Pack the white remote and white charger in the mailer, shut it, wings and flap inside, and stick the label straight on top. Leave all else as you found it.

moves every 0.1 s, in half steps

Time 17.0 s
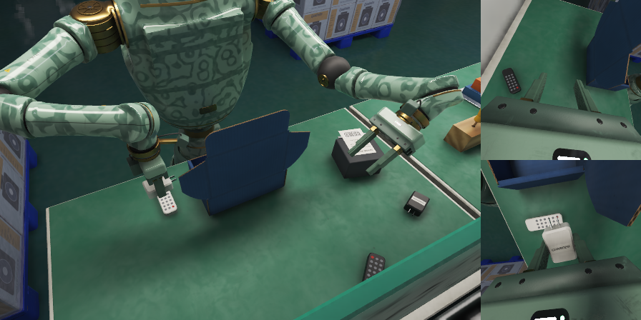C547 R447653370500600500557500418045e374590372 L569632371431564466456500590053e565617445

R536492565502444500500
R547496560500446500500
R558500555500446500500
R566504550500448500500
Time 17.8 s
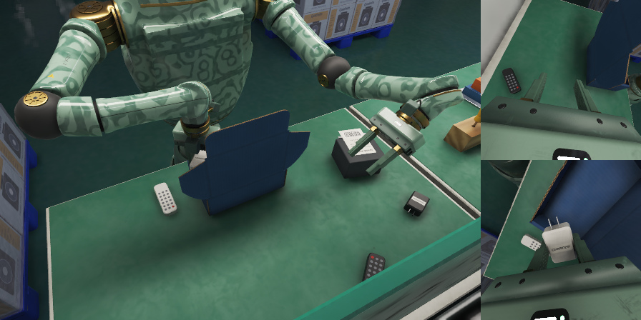C547 R474655391500600500598501481045e405590364 L569632371431564466456501590053e565617445

R571510531500456498500
R573510529500456500500
R575512527500456500500e583506514
R585514531500452498500e588508521
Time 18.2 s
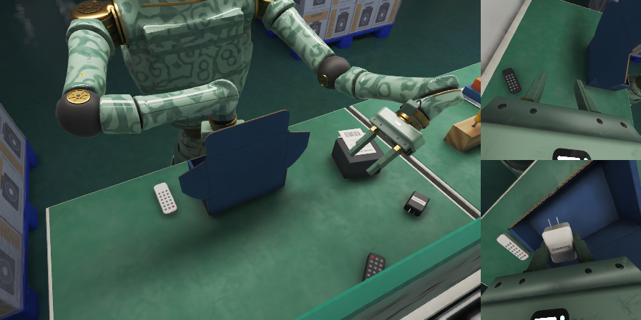C547 R488657396499600500600501509045e423591366 L569632371431564466456501590053e565617445

R589514533500448498500e591504527
R579510530500454498500
R564506524500464498500
R535504514500480498500
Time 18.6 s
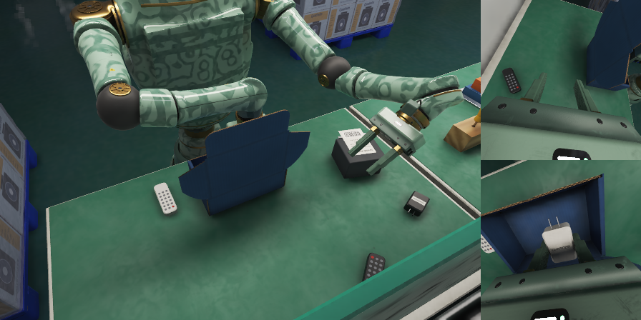C547 R505660403499600500590501543045e440591372 L569632371431564466456501590053e565617445

hold
hold
hold
R506512497
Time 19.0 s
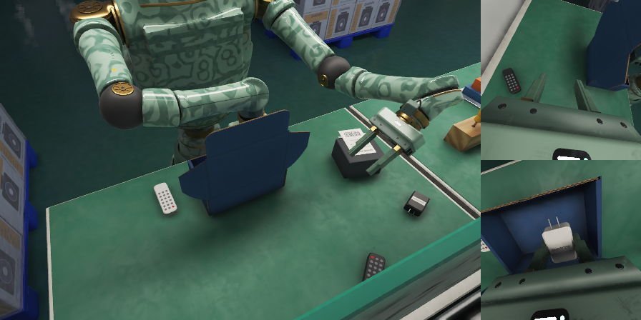C547 R506660403500600500590500544045e442591372 L569632371431564466456501590053e565617445

R511530495
R508554497
R502572500
R500570500
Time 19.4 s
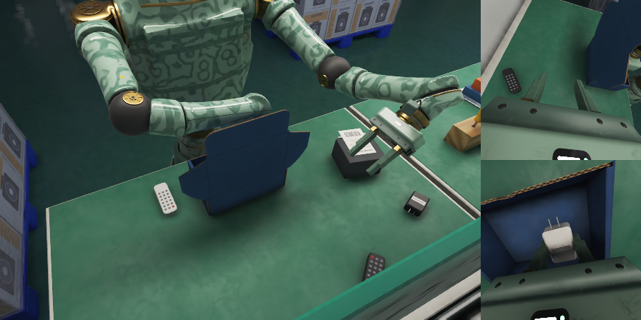C547 R507673402500600500590500544045e443597374 L569632371431564466456500590053e565617445

R500558500
R500546500
R498534502500498500516
R498518502
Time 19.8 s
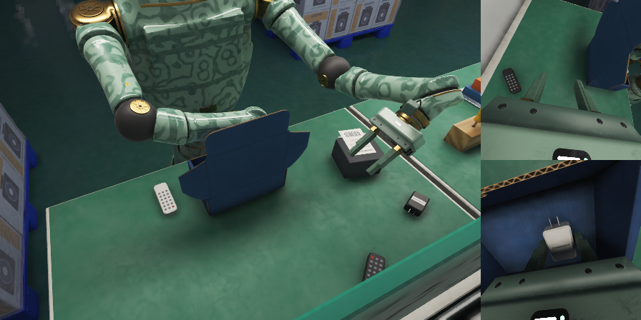C547 R507682402499600500590500545061e444604376 L569632371431564466456501590053e565617445

hold
R500500500
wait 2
R500474500e497492496
R500446500
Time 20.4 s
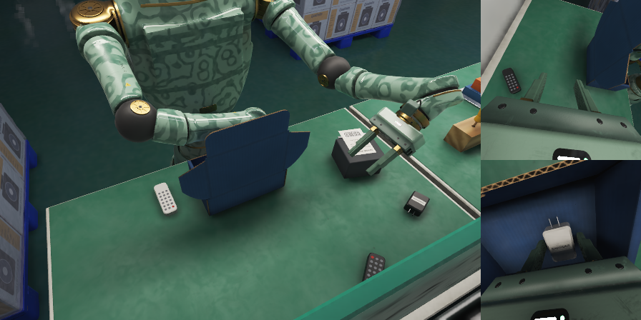C547 R508681402500600500589500545061e444604376 L569632371431564466456500590053e565617445

R496416500
R490404499
R473420493
R453448486500500500511
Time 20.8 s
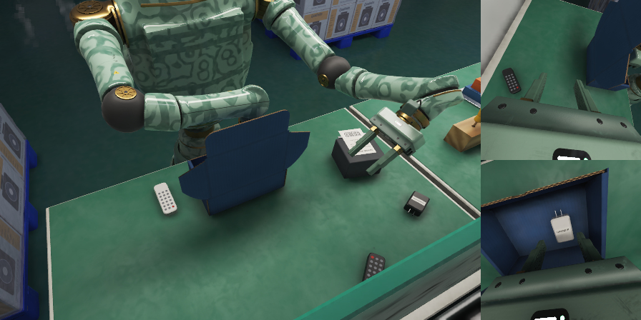C547 R505663402500600500589500545061e440592372 L569632371431564466456501590053e565616445

R440472482
R434482482e438490476
R434488482e434492478
R434490482e436492482
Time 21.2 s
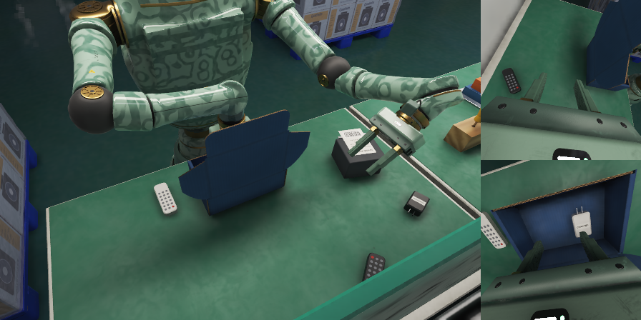C547 R492659398501600500589499545072e427589367 L569632371431564466456500590053e565617445

R434490482
R436492482
R438496482
R438496482
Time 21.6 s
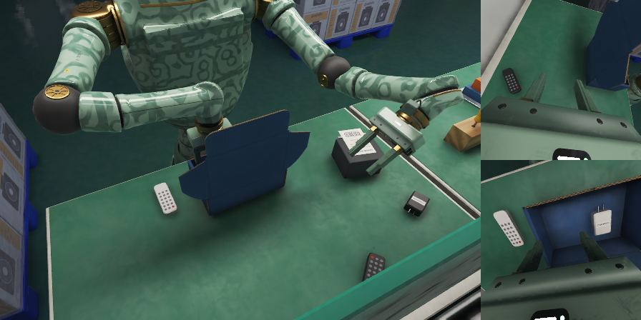C547 R479657393501600500589500545072e414587364 L569632371431564466456501590053e565617445

R436496482
R435498484
R435502484
R435506484
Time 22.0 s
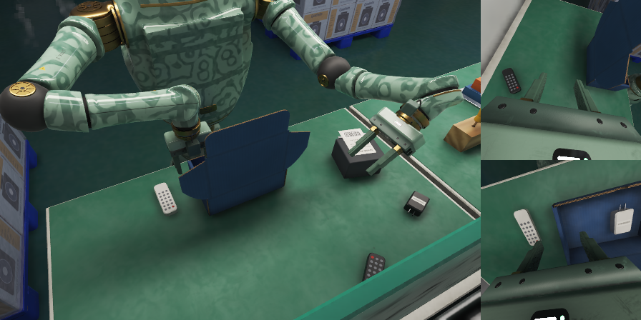C547 R465657390500600500589500545072e399585364 L569632371431564466456501590053e565617445

R437508486
R437512486
R439514486
R443518489502498500500
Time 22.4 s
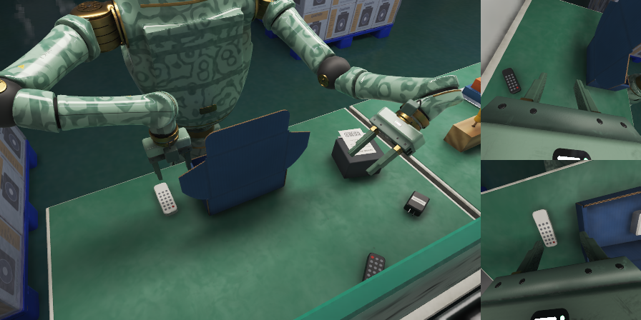C547 R453659387500600500589500545072e384585367 L569632371431564466456501590053e565617445

R445518489
R451518490
R470510496
hold
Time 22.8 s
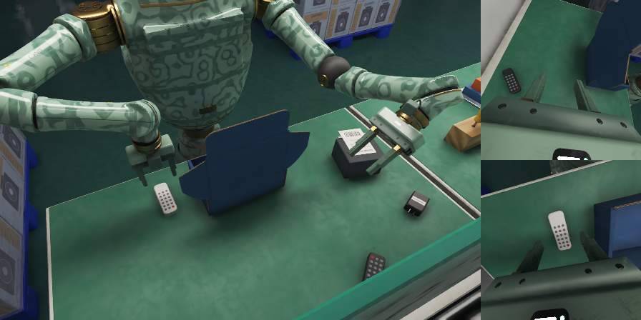C547 R442663384500600500589499546072e374586371 L569632371431564466456501590053e565617445

hold
R500498500
R498502498
R501516494
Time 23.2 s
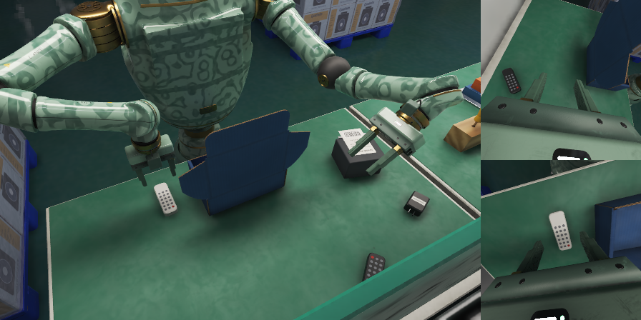C547 R442663384500600500589500546072e374586371 L569632371431564466456501590053e565617445

R503532488500498502500
R506552483498496502500
R506564481498496500500
R503562488
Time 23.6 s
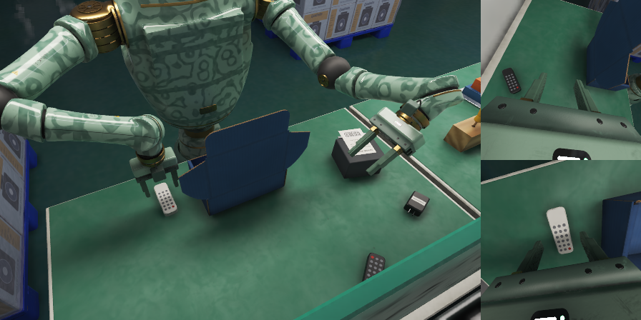C547 R443673381499600500588501547072e377590370 L569632371431564466456500590053e565617445

R500552496
R500542500
R500534500
R500520500
